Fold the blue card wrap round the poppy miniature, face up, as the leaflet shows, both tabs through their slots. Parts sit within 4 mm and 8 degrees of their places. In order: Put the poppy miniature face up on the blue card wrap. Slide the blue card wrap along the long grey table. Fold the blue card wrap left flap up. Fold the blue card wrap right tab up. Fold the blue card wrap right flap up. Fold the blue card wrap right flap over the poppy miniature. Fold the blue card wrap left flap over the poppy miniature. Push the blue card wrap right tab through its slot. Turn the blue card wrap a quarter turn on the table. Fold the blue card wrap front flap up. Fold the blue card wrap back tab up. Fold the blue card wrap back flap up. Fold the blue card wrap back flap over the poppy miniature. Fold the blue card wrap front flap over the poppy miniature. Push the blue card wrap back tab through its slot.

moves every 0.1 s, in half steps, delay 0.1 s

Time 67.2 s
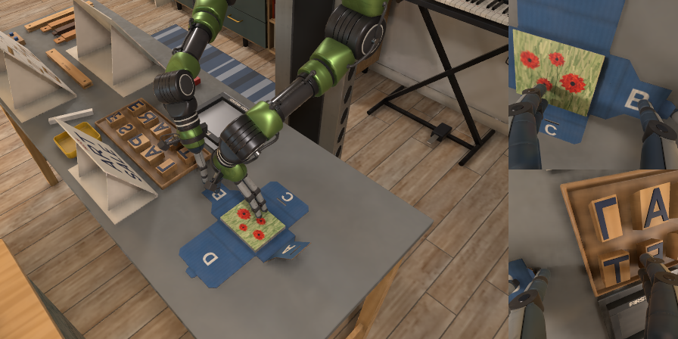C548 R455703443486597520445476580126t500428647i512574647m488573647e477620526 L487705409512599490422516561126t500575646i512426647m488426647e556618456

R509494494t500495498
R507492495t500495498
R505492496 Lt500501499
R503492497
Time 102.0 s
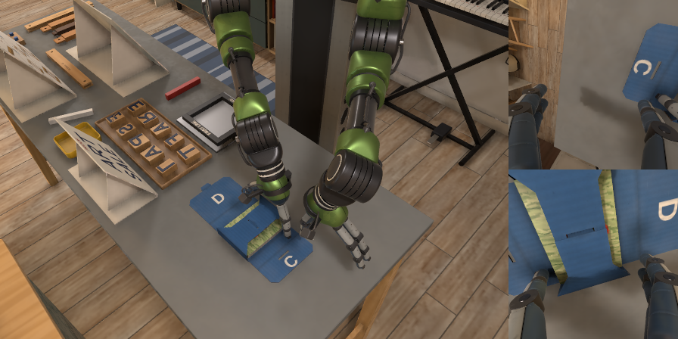C548 R507705400492599513443485581126t500425646i512574647m488573647e485610484 L540692366519597485425525561126t500575645i512426647m488426647e565617446

L547526451
L534544465
Rt500500499 L519550482
L507538495498500501500
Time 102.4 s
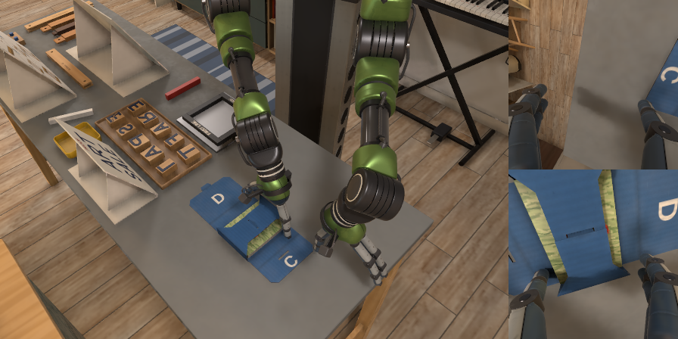C548 R507705400492599513443485581126t500425646i512574647m488573647e485610484 L547696358519597485425524561126t500575645i512426647m488426647e565615437

hold
hold
L500498504500500500500
L499498503
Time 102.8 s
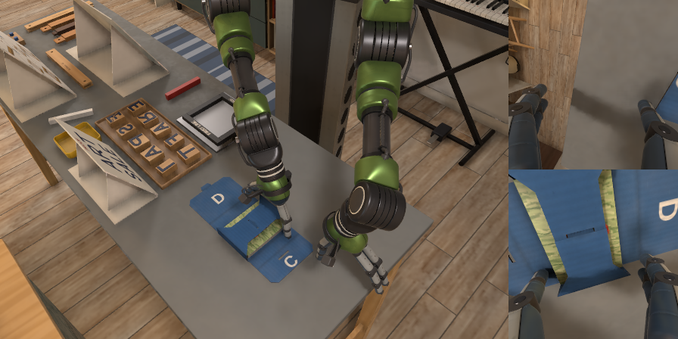C548 R507705400491599513443485581126t500425645i512574647m488573647e485610484 L548701357519597484425524561126t500575645i512426647m488426647e565614435

L497500503
Rt500500501 L491510510
L485520517
L484520519
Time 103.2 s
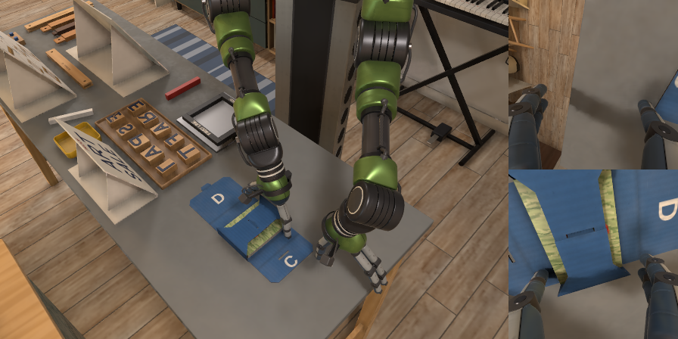C548 R507705400491599513443485581126t500425645i512574647m488573647e485610484 L548702358519597485425524561126t500575645i512426647m488426647e565614435

L485510517
L487504516
L490500513
hold
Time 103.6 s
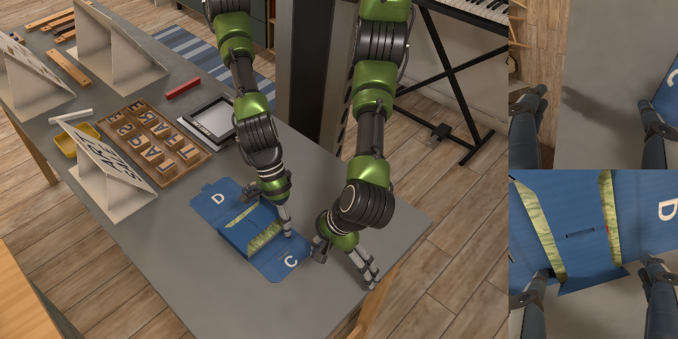C548 R507705400492599513443485581126t500425646i512574647m488573647e485610484 L545704360519597485425524561126t500575646i512426647m488426647e564615437

hold
hold
L498498505t500503499
L498494505
L498488505t500504498
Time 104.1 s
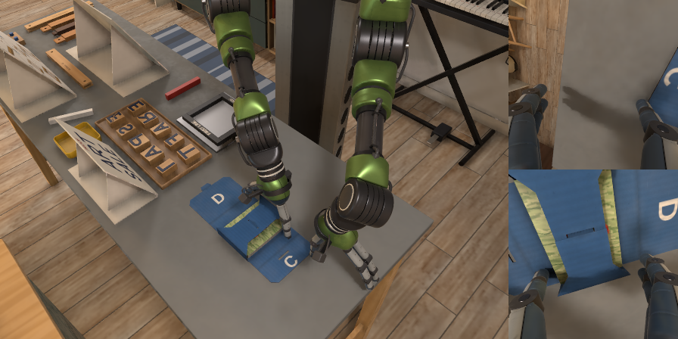C548 R507705400492599513443485581126t500425646i512574647m488573647e485610484 L545703361519597485424524561126t500573646i512426647m488426647e564615438

Rt500500499 L498484505t500505498
L496478506t500506498
L495476509t500506498
L492472512t500506497
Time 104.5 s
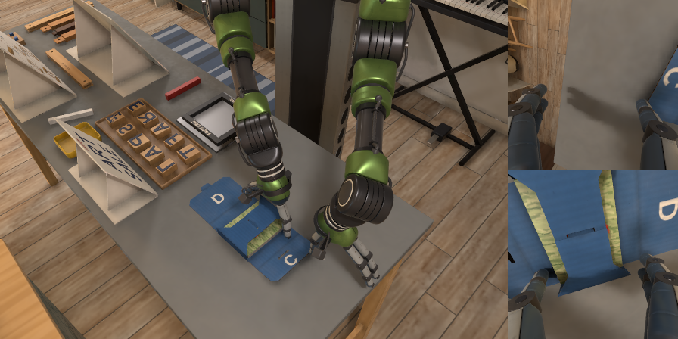C548 R507705400492599513443485581126t500425645i512574647m488573647e485610484 L544701361519597484425525561126t500573647i512426647m488426647e565615439

L488468513t500507497
L485466517
L483466517t500499500
Rt500500501 L481472523
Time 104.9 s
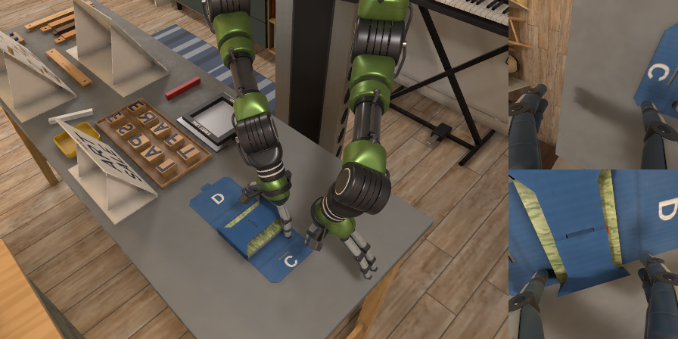C548 R507705400491599513443485581126t500424645i512574647m488573647e485610484 L542696363519597484425524561126t500579644i512426647m488426647e565616442

L479476523t500496501
L483484517
hold
Rt500501500
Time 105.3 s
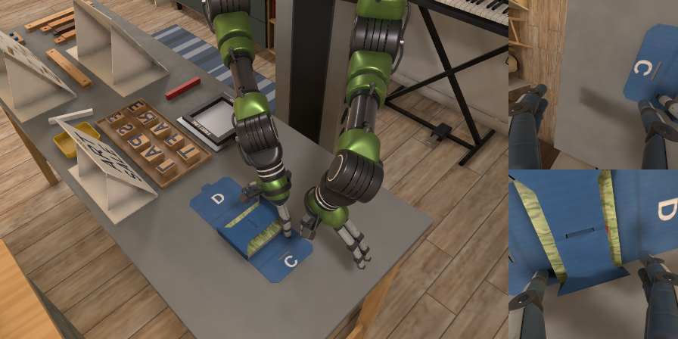C548 R507705400491599513443485581126t500424645i512574647m488573647e485610484 L539692366519597484425524561126t500575645i512426647m488426647e565617446

L501498502
hold
L504498499
L516496485
